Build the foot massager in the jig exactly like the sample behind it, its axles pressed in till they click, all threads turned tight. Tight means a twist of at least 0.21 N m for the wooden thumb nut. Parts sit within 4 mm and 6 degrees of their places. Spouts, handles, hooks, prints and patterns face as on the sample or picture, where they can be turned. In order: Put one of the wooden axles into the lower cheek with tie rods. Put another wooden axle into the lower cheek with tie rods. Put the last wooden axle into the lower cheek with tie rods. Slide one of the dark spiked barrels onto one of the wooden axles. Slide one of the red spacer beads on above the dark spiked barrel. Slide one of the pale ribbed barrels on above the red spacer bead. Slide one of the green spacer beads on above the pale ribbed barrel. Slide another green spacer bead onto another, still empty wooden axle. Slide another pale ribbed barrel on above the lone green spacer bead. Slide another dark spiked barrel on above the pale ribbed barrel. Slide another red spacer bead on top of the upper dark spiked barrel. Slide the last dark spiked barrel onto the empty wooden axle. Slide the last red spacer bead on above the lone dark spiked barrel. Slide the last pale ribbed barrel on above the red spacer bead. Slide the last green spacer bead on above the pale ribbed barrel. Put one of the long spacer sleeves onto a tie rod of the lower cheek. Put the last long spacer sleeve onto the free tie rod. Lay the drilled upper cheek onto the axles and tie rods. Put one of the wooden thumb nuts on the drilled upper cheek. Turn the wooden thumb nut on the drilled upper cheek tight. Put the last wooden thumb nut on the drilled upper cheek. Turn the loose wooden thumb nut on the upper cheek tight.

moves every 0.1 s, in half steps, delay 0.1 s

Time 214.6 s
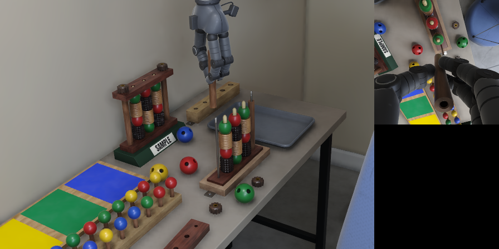C527 R499632568500600501550501413004t500487676i515512678m485516678e598524614

R497494480500502500500
hold
R501498496498500501500
hold
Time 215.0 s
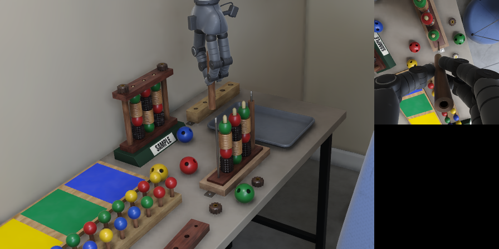C527 R498631565500600501548500413004t500487676i515512678m485516678e596523613

hold
hold
hold
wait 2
R504508499499500498500
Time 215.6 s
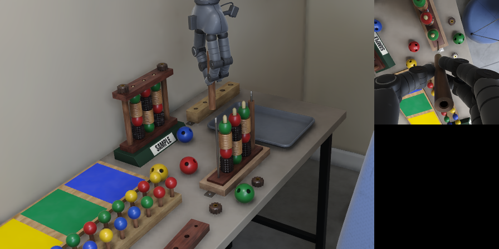C527 R498631565500600500549500413004t500487676i515512678m485516678e597523614

R509516502
R509520504499500498500
R507518502
R502518499
